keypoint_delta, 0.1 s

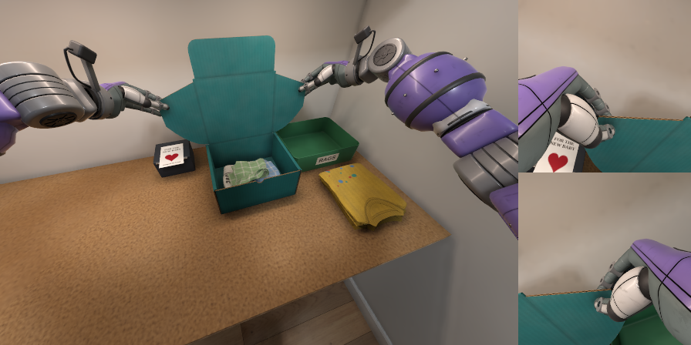R 134 202 562, -81 57 11, 13 0 99, 1, tips 16 40 123, 21 55 124, 4 57 125, -12 61 122. L -252 203 440, 63 57 52, 63 1 -77, 1, tips 16 -41 123, 21 -56 124, 4 -58 125, -13 -60 121. Base. Head 0 46. Camera 464, 0 72 70, 100 0 0

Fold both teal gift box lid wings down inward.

R500500500500500504499500496t501507498i500498499m500495498r500498499 L500500500498500504504500497t501494498i500503500m501504499r501501500 B500500500 E500501
